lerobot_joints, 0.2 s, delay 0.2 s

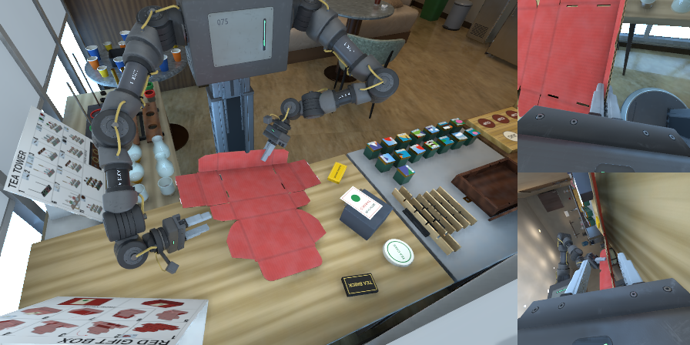R joints 69 32 -114 36 -20 92 -53, 573 -269 103, -24 94 -23, 1 -24 -97, 50. L joints 65 28 -119 130 -6 -52 -130, 341 4 67, 30 -63 -71, -95 -11 -30, 3. Torso joints 784. Base. Camera 1017 -265 787, -63 23 -74, 34 94 1
{"right_j1.pos": 69.1, "right_j2.pos": 32.0, "right_j3.pos": -113.8, "right_j4.pos": 36.2, "right_j5.pos": -19.8, "right_j6.pos": 92.1, "right_j7.pos": -53.2, "right_grip.pos": 46, "left_j1.pos": 65.4, "left_j2.pos": 28.0, "left_j3.pos": -118.7, "left_j4.pos": 130.3, "left_j5.pos": -5.7, "left_j6.pos": -52.0, "left_j7.pos": -130.1, "left_grip.pos": 2, "t1.pos": 784.4, "forward.pos": 0.0, "left.pos": 0.0, "turn_left.pos": 0.0}

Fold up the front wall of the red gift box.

{"right_j1.pos": 66.8, "right_j2.pos": 32.5, "right_j3.pos": -106.8, "right_j4.pos": 50.3, "right_j5.pos": -22.7, "right_j6.pos": 76.7, "right_j7.pos": -53.7, "right_grip.pos": 46, "left_j1.pos": 65.1, "left_j2.pos": 28.3, "left_j3.pos": -118.6, "left_j4.pos": 130.2, "left_j5.pos": -5.2, "left_j6.pos": -51.6, "left_j7.pos": -130.8, "left_grip.pos": 0, "t1.pos": 784.4, "forward.pos": 0.1, "left.pos": 0.0, "turn_left.pos": 0.0}
